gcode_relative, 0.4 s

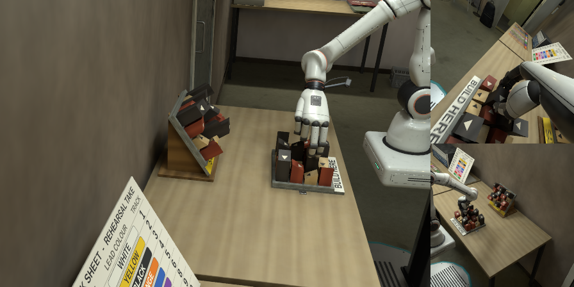R 418 137 118, 1 1 -100, 7 100 1, 33, tips 21 39 176, 34 94 178, 9 94 178, -15 61 80, -31 59 72. Base. Camera 724 1580 814, 1 -90 -44, -100 -4 6

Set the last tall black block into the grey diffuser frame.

G91 G1 X0.2 Y0.3 Z-1.7 A0.0 B0.0 C0.0 S18.9
